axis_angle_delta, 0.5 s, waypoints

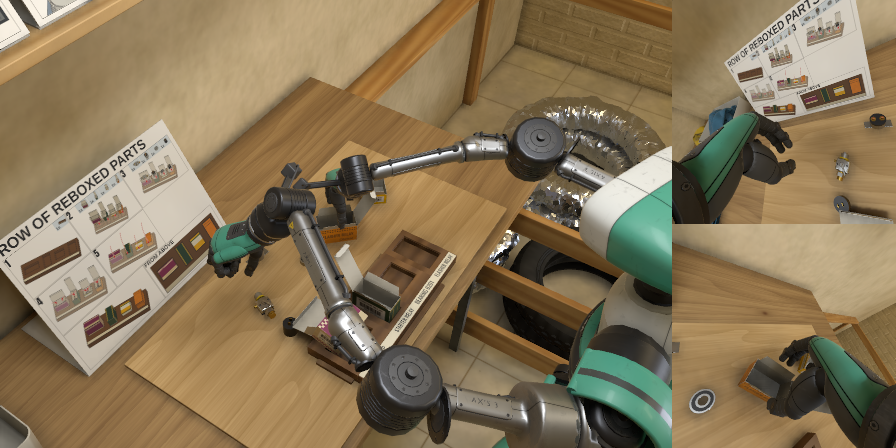R 683 -61 945, 0 -1 -100, 71 -71 1, 60, tips 15 9 124, 24 84 126, 6 84 125, -10 40 66, -22 39 60. L 691 241 1052, 0 -1 -100, -91 -42 1, 16, tips 15 -31 125, 24 -62 125, 6 -62 125, -10 -40 66, -21 -39 60. Base. Camera 119 802 2009, 37 -57 -73, -83 -55 0

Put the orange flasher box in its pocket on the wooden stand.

right position: 0.0 0.2 -3.3; rotation: 0.76 -0.06 -0.65 1.2; thumb: 0.0 0.0 0.0; index: 0.0 0.0 0.0; middle: 0.0 0.0 0.0; ring: 0.0 0.0 0.0; little: 0.0 0.0 0.0
left position: 0.0 0.0 0.0; rotation: -0.06 -0.17 -0.98 0.1; thumb: 0.0 0.0 -0.1; ring: 0.0 0.0 0.0; little: 0.0 0.0 0.0
base: 0.0 0.0 0.0
